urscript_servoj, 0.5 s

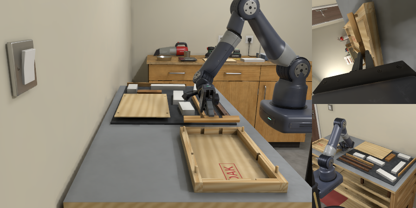R joints -10 50 96 81 63 -51, 479 272 69, 0 89 -45, 0 -45 -89, 11. Torso joints 514. Base. Camera 703 1324 409, -2 -96 -27, -100 1 1
servoj([-0.1707, 0.8748, 1.6675, 1.4204, 1.0955, -0.8978])
rq_move(230)
set_torso([0.514])
set_base([0.000, 0.000, 0.0000])

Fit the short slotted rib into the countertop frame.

servoj([-0.2262, 0.6209, 1.6292, 0.8378, 0.9334, -0.3160])
rq_move(253)
set_base([0.000, 0.000, 0.0001])
